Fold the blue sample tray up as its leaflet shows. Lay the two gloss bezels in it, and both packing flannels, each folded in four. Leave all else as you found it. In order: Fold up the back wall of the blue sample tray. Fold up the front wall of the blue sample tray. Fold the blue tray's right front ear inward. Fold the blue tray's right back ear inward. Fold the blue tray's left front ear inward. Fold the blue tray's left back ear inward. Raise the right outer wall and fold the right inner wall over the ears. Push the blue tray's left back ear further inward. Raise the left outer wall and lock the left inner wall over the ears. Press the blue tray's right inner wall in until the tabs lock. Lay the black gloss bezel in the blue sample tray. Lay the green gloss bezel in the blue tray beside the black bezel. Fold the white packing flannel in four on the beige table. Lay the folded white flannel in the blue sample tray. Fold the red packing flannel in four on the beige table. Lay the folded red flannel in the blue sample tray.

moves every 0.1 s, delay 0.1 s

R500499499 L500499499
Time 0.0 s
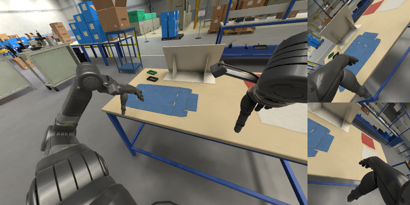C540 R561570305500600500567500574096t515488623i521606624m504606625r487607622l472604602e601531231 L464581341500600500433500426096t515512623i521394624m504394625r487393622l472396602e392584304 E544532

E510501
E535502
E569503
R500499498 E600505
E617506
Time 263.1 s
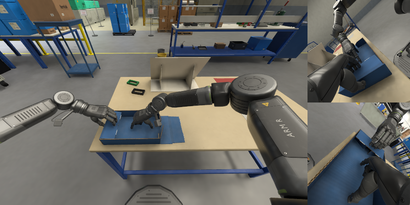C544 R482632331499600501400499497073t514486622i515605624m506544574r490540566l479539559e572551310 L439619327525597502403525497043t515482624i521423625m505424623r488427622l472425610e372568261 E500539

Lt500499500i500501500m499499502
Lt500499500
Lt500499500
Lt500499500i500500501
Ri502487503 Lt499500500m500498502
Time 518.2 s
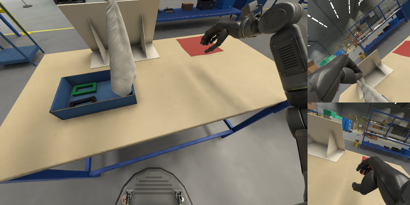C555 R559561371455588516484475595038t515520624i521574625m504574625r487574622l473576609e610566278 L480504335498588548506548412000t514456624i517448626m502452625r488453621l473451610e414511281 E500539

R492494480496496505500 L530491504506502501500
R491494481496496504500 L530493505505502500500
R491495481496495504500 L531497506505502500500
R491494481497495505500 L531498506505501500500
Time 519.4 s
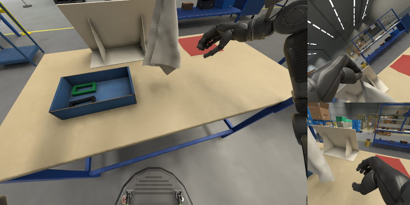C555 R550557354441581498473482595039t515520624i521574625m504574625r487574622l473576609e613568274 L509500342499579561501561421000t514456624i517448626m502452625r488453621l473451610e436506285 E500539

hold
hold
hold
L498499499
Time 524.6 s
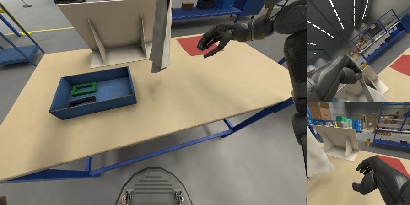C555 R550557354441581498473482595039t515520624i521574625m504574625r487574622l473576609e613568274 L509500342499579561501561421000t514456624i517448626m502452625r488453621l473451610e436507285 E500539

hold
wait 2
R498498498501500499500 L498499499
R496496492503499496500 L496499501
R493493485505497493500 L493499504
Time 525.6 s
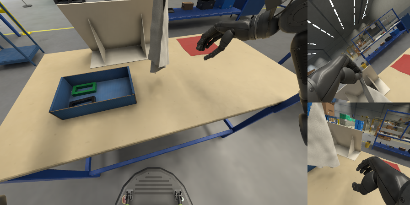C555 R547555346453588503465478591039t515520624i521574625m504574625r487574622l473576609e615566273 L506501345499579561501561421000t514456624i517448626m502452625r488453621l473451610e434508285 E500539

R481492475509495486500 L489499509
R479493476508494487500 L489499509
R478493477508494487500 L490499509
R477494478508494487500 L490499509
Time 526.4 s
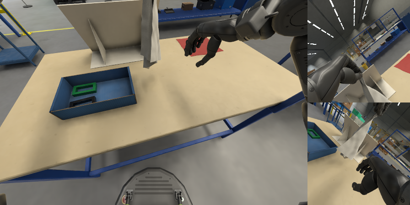C555 R532551330485597521445475579039t515520624i521574625m504574625r487574622l473576609e612558278 L499501353499579562501562421000t514456624i517448626m502452625r488453621l473451610e429511286 E500539

R472497484508494487500 L492499506
R472497485509494487500 L494499505
R470496487509495486500
R470497489508495486500 L497499500
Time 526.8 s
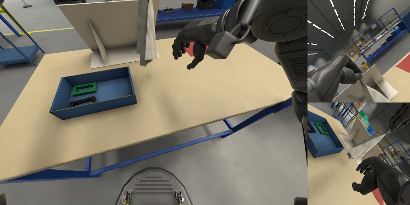C555 R523550324500595531435476572039t515520624i521574625m504574625r487574622l473576609e605553284 L496501355499579562501562421000t514456624i517448626m502452625r488453621l473451610e427512286 E500539

R469498490508495486500
R470498491508494487500
R470498493509494487500
R470499496509495487500
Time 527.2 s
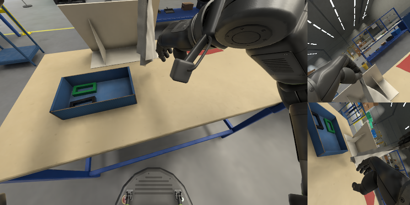C555 R512549321514590542426481565039t515520624i521574625m504574625r487574622l473576609e594546291 L496501355499579562501562422000t514456624i517448626m502452625r488453621l473451610e427512286 E500539

R469499498508495487500e468480511
R469500500508495487500e469483510
R470499502508494487500e469484508
R471500505509494487500 Le500498499
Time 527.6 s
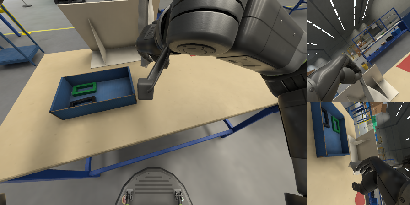C555 R501549321526581553419488558039t515520624i521574625m504574625r487574622l473576609e582539295 L496501355499578562501562422000t514456624i517448626m502452625r488453621l473451610e427512286 E500539

R472499508509495487500
R474500509509495487500
R479500508507496489500
R485500507505496492500
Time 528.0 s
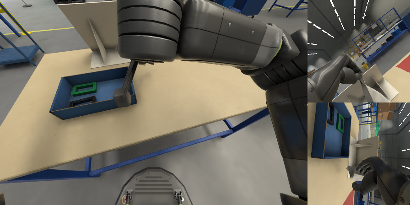C555 R491549325535568564414497551039t515520624i521574625m504574625r487574622l473576609e570534297 L496501355499578562501562422000t514456624i517448626m502452625r488453621l473451610e427511286 E500539

R492499504503498496500
hold
hold
R501499499
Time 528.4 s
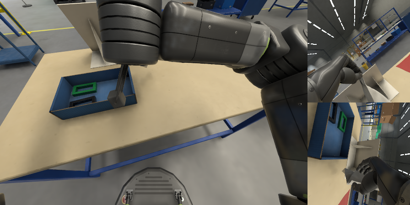C555 R488549327537564567413500549039t515520624i521574625m504574625r487574622l473576609e565532297 L496501355499578562501562422000t514456624i517448626m502452625r488453621l473451610e427511286 E500539

hold
hold
hold
R501499499 L502498499
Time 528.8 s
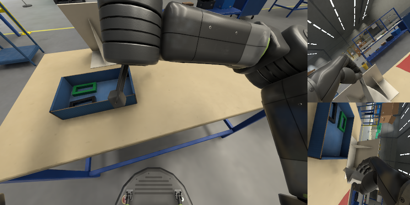C555 R488549327537564567413500549039t515520624i521574625m504574625r487574622l473576609e566532297 L496501355499578562501562422000t514456624i517448626m502452625r488453621l473451610e427511286 E500539

hold
hold
hold
hold
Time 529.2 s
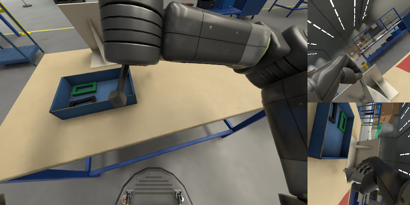C555 R488549327537564567413500549039t515520624i521574625m504574625r487574622l473576609e566532297 L496501355499578562501562422000t514456624i517448626m502452625r488453621l473451610e427511286 E500539

hold
hold
hold
hold
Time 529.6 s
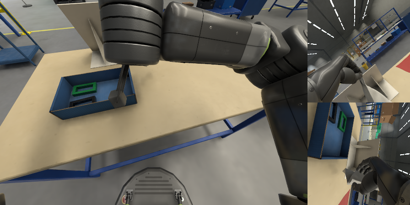C555 R488549327537564567413500549039t515520624i521574625m504574625r487574622l473576609e566532297 L496501355499578562501562422000t514456624i517448626m502452625r488453621l473451610e427511286 E500539

hold
hold
hold
hold
hold
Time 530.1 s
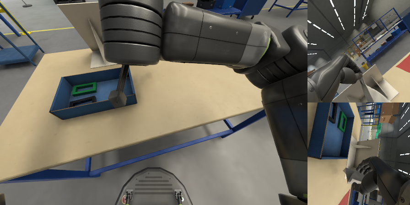C555 R488549327537564567413500549039t515520624i521574625m504574625r487574622l473576609e566532297 L496501355499578562501562422000t514456624i517448626m502452625r488453621l473451610e427511286 E500539

hold
hold
hold
R504501502t500501500i500499500l500499500
R507502506t501500500r500499500
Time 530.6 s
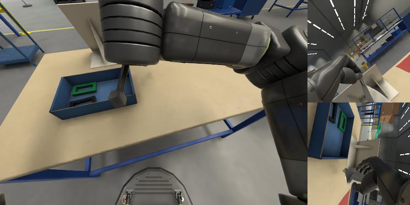C555 R488549327537564567413500549039t515520624i521574625m504574625r487574622l473576609e566532297 L496501355499578562501562422000t514456624i517448626m502452625r488453621l473451610e427511286 E500539

R509504509t501504500i500497500m500499500
R508503509t500501500i500499500m500498500r500498500l500498500
R508504509t500505500i500497500
R508503509t499500500i500499500m500498500r500498500 L500499498
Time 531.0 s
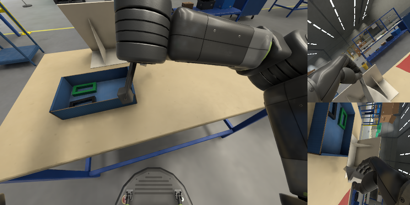C555 R491550330537564567413500549035t515522624i521572625m504573625r487573622l473575609e569534297 L496501355499578562501562422000t514456624i517448626m502452625r488453621l473451610e427511286 E500539

R508504509t500503500i500498500m500499500
R508503508t500499500i500501500m500499500
R505502505t500499500
L500499499
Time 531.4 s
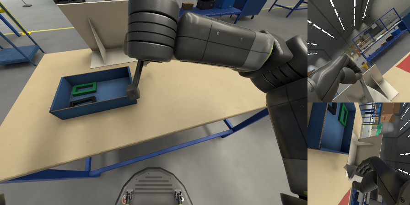C555 R494552334537564567413500549032t515524624i521570625m504571625r487571622l473574609e572536297 L496501355499578562501562422000t514456624i517448626m502452625r488453621l473451610e427511286 E500539

hold
Rt500502500i500497500m500497500r500497500l500497500
Rt500504500i500495500m500495500r500495500l500495500
Rt500504500i500495500m500495500r500495500l500495500
Rt500504500i500495500m500495500r500495500l500495500
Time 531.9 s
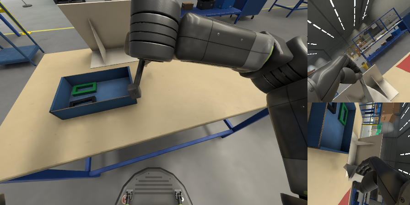C555 R494552334537564567413500549027t515526624i521567625m504567625r487568622l473570609e573537297 L496501355499578562501562422000t514456624i517448626m502452625r488453621l473451610e427511286 E500539

Rt500504500i500495500m500495500r500495500l500495500
Ri500495500m500495500r500495500l500495500
Rt500504500i500495500m500495500r500494500l500495500
Rt500504500i500495500m500495500r500494500l500495500
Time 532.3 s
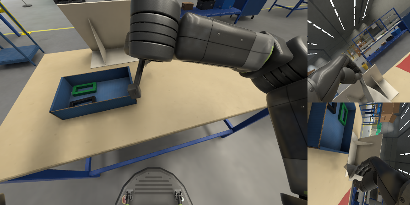C555 R494552334537564567413500549016t515530624i521561626m504561625r487561622l473564609e573537297 L496501355499578562501562422000t514456624i517448626m502452625r488453621l473451610e427511286 E500539

Rt500504500i500494500m500495500r500494500l500495500
Rt500504500i500494500m500495500r500494500l500495500
Rt500504500i500494500m500495500r500494500l500495500
Rt500504500i500494499m500495500r500494500l500495500
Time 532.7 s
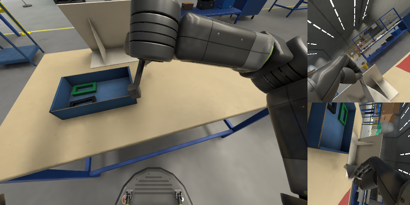C555 R494552334537564567413500549005t515535624i521554626m504555625r487554622l473558609e573537297 L496501355499578562501562422000t514456624i517448626m502452625r488453621l473451610e427511286 E500539

Rt500504500i500494499m500495500r500494500l500495500
Rt500504500i500495499m500495500l500495500
Rt500506500m500495500l500495500
Rt500507500
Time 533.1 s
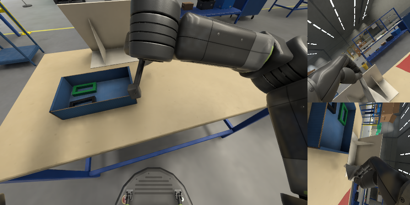C555 R494552334537564567413500549000t515537625i522550626m504549626r487547622l473551609e573537297 L496501355499578562501562422000t514456624i517448626m502452625r488453621l473451610e427511286 E500539

Rt500508499
Rt501514495i498492497m501496497
Rt503524490i498486494m501493496
Rt504532484i497482491m501490494
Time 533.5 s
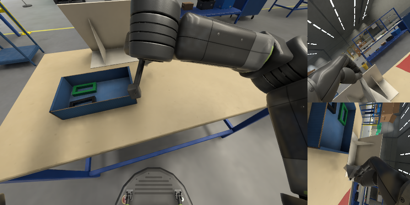C555 R494552334537564567413500549000t515539626i521549625m504548626r487547622l473549609e573537297 L496501355499578562501562422000t514456624i517448626m502452625r488453621l473451610e427511286 E500539

Rt504531485i496484492
Ri495487493
Rt505526487i496486493m503491495
hold
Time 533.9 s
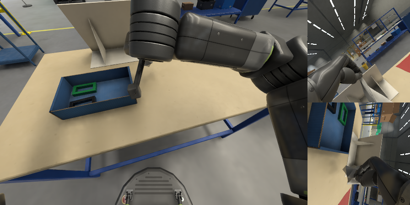C555 R494552334537564567413500549000t513545623i522548625m502548626r487547622l473549609e573537297 L496501355499578562501562422000t514456624i517448626m502452625r488453621l473451610e427511286 E500539

hold
hold
Ri496483492
hold
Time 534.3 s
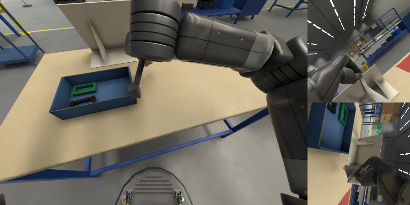C555 R494552334537564567413500549000t514546623i523549625m504550627r487547622l473549609e573537297 L496501355499578562501562422000t514456624i517448626m502452625r488453621l473451610e427511286 E500539

hold
hold
hold
hold
hold
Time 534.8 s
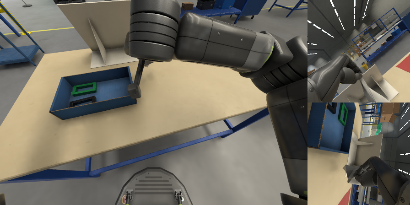C555 R494552334537564567413500549000t515546623i523549625m504550627r487547622l473549609e573537297 L496501355499578562501562422000t514456624i517448626m502452625r488453621l473451610e427511286 E500539

hold
hold
hold
hold
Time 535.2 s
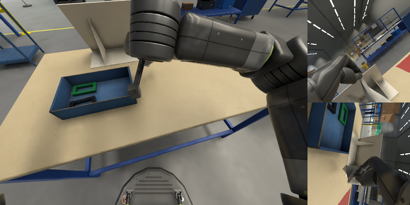C555 R494552334537564567413500549000t515546623i523549625m504550627r487547622l473549609e573537297 L496501355499578562501562422000t514456624i517448626m502452625r488453621l473451610e427511286 E500539

hold
R500495493498497502500 L499499500499503501500
R500490487496494504500 L498499501499507501500
R500485482494492507500 L497501502498510501500
R500484481493491508500 L498502502497511501500
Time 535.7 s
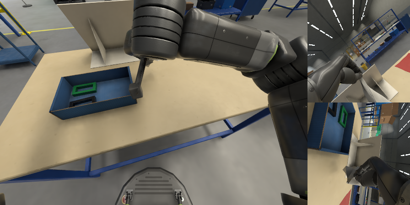C555 R494551332534567567411499546000t515546623i523549625m504550627r487547622l473549609e574537297 L496501356501579561498561421000t514456624i517448626m502452625r488453621l473451610e426512286 E500539

R501483481492491509500 L497503502497512502500
R502484481492490509500 L497504503497512502500
R502483482492490509500 L497505503497513501500
R502484483492490509500 L497506503497513501500
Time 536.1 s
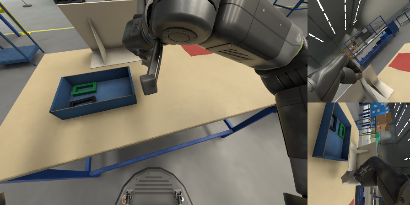C555 R493545325518576563407493535000t515546623i523549625m504550627r487547622l473549609e579538296 L495503357508581557484558420000t513456624i517448626m502452625r488453621l473451610e421515286 E500539

R503484485492491509500 L497506503497513501500
R503485486493490509500 L497507503498512501500
R504485487493490509500 L497508503498512501500
R503485488492490509500 L497509503497512501500
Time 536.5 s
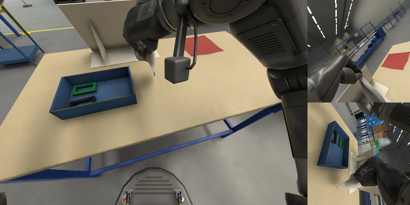C555 R494540319501583556404485524000t514546623i523549625m504550627r487547622l473549609e584540294 L494506358517584552470555422000t513456624i517448626m502452625r488453621l473451610e417520287 E500539

R504485489492491509500e510506496 L497509503497512502500e493509501
R504485490492491509500 L498509503497512502500e495509501
R505486490493490508500 L497510503497512501500e496509502
R505486491492490508500 L497511503497512501500
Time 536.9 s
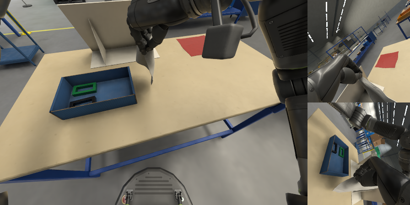C555 R495535315484587546404475514000t514546623i523549625m504550627r487547622l473549609e588543293 L494510360522586546457551426000t513456624i517448626m502452625r488453621l473451610e414524287 E500539

R504486493492490509500 L497512504497513501500
R504486493492491509500 L497512503497513502500
R505486494493491509500 L497512503497513501500
R505486495493490509500 L498512503498512501500
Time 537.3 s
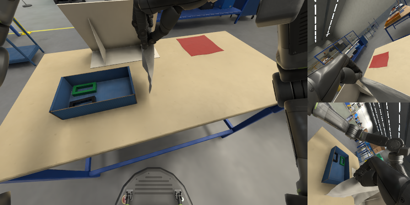C555 R496530312469589534406465504000t514546623i523549625m504550627r487547622l473549609e590547292 L493515361528588538444547432000t513455624i517448626m502452625r488453621l473451610e413528288 E500539

R505486496492490509500 L498513503497512501500
R504488497492490508500 L498514504497512502500
R504489498494492507500 L498511503498510501500
R503492499496494506500 L498509502499507501500
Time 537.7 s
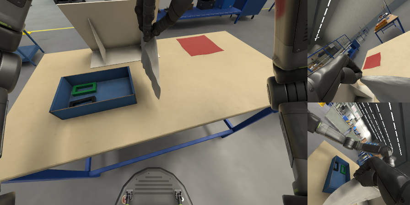C555 R497525310455587520411455497000t514546623i523549625m504550627r487547622l473549609e590551293 L492520362532590529433543440000t513455624i517447626m503455624r488453621l473451610e414532290 E500539

R501494498 L499504500499504500500i503519492
R500497498499499501500
hold
hold
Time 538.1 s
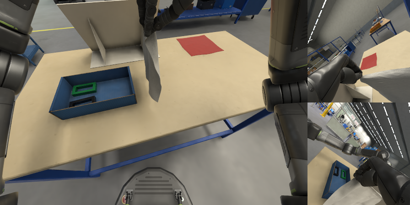C555 R497523310450585514414450494000t514546623i523549625m504550627r487547622l473549609e589553293 L492522362534591525428542444000t514455624i517447626m503456623r488453621l473451610e415534291 E500539

hold
hold
hold
hold
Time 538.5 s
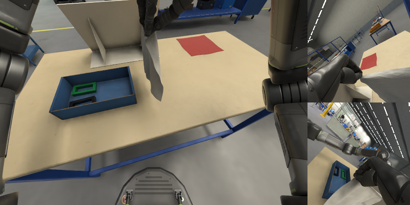C555 R498523310450585513414450494000t514546623i523549625m504550627r487547622l473549609e589553293 L492523362534591525428542444000t514455624i517447626m503456623r488453621l473451610e415534291 E500539

hold
hold
hold
hold
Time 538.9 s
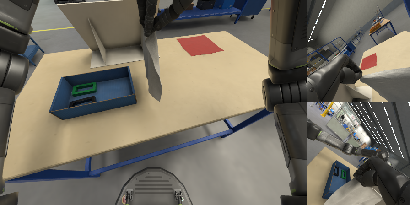C555 R498523310450585513414450494000t514546623i523549625m504550627r487547622l473549609e589553293 L492523362534591525428542444000t514455624i517447626m503456623r488453621l473451610e415534291 E500539

hold
hold
hold
hold
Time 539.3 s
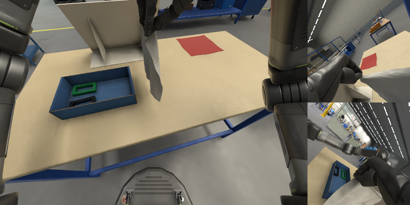C555 R498523310450585513414450494000t514546623i523549625m504550627r487547622l473549609e589553293 L492523362534591525428542444000t514455624i517447626m503456623r488453621l473451610e415534291 E500539

hold
hold
hold
hold
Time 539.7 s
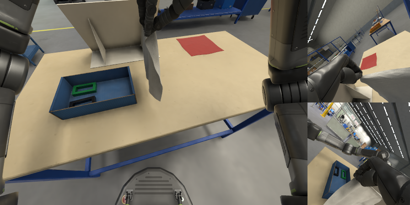C555 R498523310450585513414450494000t514546623i523549625m504550627r487547622l473549609e589553293 L492523362534591525428542444000t514455624i517447626m503456623r488453621l473451610e415534291 E500539

hold
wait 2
R501506499 L500506500500499501500
R503514499499501499500 L502514500
R506522500499502499500 L505522500500498501500
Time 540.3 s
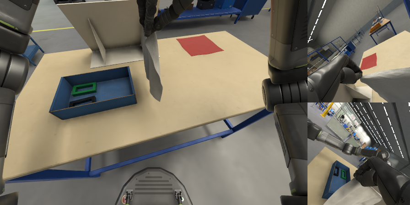C555 R498523310450585513414450494000t514546623i523549625m504550627r487547622l473549609e589553293 L492523362534591525428542444000t514455624i517447626m503456623r488453621l473451610e415534291 E500539

R509524500499502499500 L509524500
R512524500499502499500 L512524500500498501500
R515523500499502499500 L514523500500498501500e502509502
R516522501499502499500 L516523500500498501500e504507503
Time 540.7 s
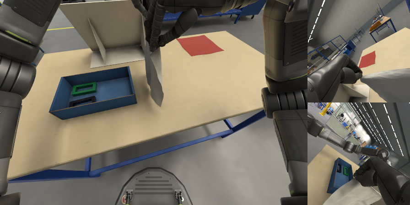C555 R501532310451586513413451496000t514546623i523549625m504550627r487547622l473549609e593560290 L495532363532591526429541443000t514455624i517447626m503456623r488453621l473451610e414539291 E500539

R517522501499502499500 L517523501
R518521501498502499500 L518522501499498500500
R519520500498502499500 L519520501
R519519500498502499500e518512484 L519519500500498500500
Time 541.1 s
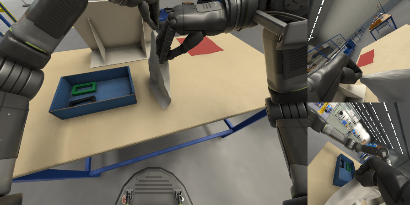C555 R507541311452587513412452500000t514546623i523549625m504550627r487547622l473549609e599566286 L501541363531592526430540441000t514455624i517447626m503456623r488453621l473451610e416542292 E500539

R519519500499502499500 L519519501500499501500
R519519501499502499500 L519518501500498501500
R520519501499502499500 L520520501
R520519501 L520519501500498500500
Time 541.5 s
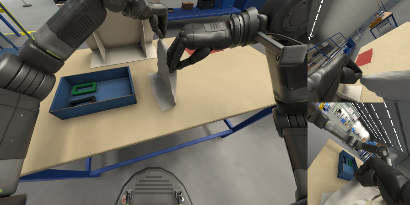C555 R515549312453588513412453503000t514546623i523549625m504550627r487547622l473549609e606571280 L508549364529592526431539439000t514455624i517447626m503456623r488453621l473451610e420545294 E500539

R520518501499501499500 L520518501
R520518501498502499500 L520518501500498501500
R520518500498502499500 L520518501
R520517500498502499500 L520518501
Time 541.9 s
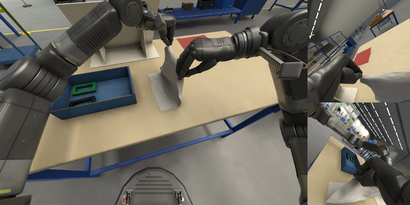C555 R522556313454588512412454505000t514546623i523549625m504550627r487547622l473549609e611575273 L516556365528592526432538438000t514455624i517447626m503456623r488453621l473451610e425548296 E500539

R520517501499502499500 L520518501499499500500
R520517501499502499500 L520518501499498501500e518504503
R520517501499502499500 L520517502e518503502
R521517501498502498500 L520517501500498501500
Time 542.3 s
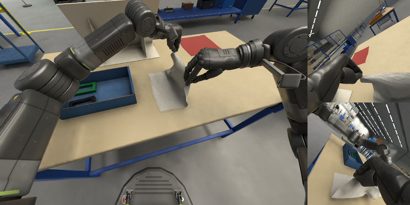C555 R530563314455589511411454509000t514546623i523549625m504550627r487548623l473549609e616578266 L524564366527593525433537436000t514455624i517447626m503456623r488453621l473451610e431550297 E500539

R521517501 L520517501
R521517501499502499500 L520517501500498500500
R520517501499502499500 L521517502
R521516501499502499500 L521517501500498500500
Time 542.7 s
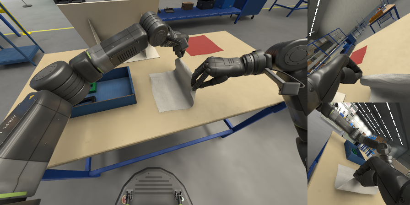C555 R539571315457590510411456511000t515547623i523549625m504550627r487548623l473549609e620580259 L532571367526593525434536434000t514455624i517447626m503456623r488453621l473451610e439552298 E500539

R521516500498502499500 L521517501500498501500
R521517500498502499500 L521516501
R521516501498502499500e509498484 L521515501500499500500e524499499
R521516501499502499500 L521516502500498500500e524494498
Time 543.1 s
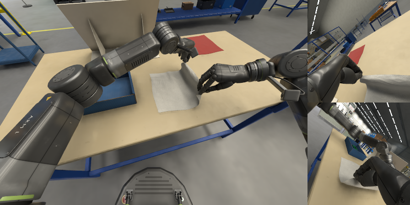C555 R547577316458590510411457515000t515547623i524549625m504550627r487548623l473549609e624581253 L541578368524594526435535433000t514455624i517447626m503456623r488453621l473451610e447555298 E500539

R522515501499502499500 L521516502e526491498
R522515500499502499500 L522515501500498501500e528494496
R522514501499502499500 L521514501e529499496
R518512501499502499500 L518511501e527502495
